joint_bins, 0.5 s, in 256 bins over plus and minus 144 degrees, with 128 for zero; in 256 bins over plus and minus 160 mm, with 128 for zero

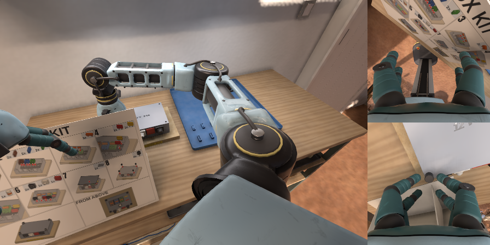R joints 79 58 -77 94 -91 94 3, 497 -288 100, -4 7 -100, -85 -53 0, 29, tips 19 -23 131, 19 23 131, -19 22 131, -19 -22 131. L joints 115 6 -89 83 -66 96 -12, 409 -53 266, 0 0 -100, 0 -100 0, 112, tips 19 66 131, 19 -66 131, -19 -66 131, -19 66 131. Torso joints 689. Base. Head -59 45. Camera 96 -72 541, 36 -60 -71, -86 -51 0

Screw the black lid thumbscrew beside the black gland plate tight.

128 128 127 128 125 131 73 67 128 128 128 128 128 128 128 128 128 128 128 128 128 128 128 128 128 128 128 255 128 128 128 128 128 128 128 128 128 128 128 128 128 128 128 128 128 128
